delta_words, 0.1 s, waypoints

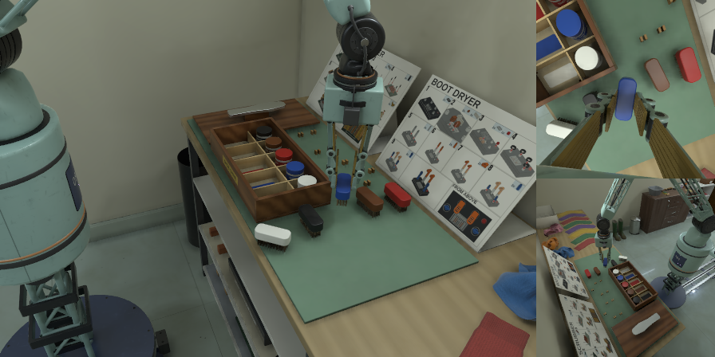R 184 593 877, 1 100 0, 98 -1 -18, 33. Base. Camera 1525, 0 56 83, 100 0 0

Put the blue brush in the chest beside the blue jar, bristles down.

R left 50 up 36 away 30 cw 17 close 33 B500500500
